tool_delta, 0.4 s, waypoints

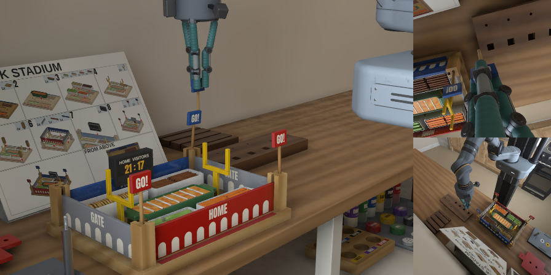R -18 241 1324, 1 100 0, 24 0 97, 13. Base. Camera 456, 0 27 96, 100 0 0

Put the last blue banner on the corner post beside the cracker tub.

R559365496500501501497
